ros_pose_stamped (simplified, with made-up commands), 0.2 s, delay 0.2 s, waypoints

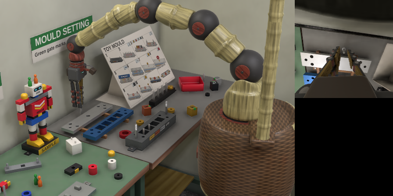R 766 -252 75, 0 0 -100, -20 -98 0, 24. Base. Camera 149 1698 1017, 14 -90 -42, -99 -15 0
pose: {position: {x: 0.7656, y: -0.2516, z: 0.0751}, orientation: {x: -0.995, y: 0.101, z: -0.002, w: 0.002}}
gripper: {position: 0.0244}
base: {forward: 0.0000, left: 0.0000, turn_left: 0.000}

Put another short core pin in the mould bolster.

pose: {position: {x: 0.7637, y: -0.2504, z: 0.0688}, orientation: {x: -0.995, y: 0.101, z: -0.002, w: 0.001}}
base: {forward: 0.0000, left: 0.0002, turn_left: 0.000}
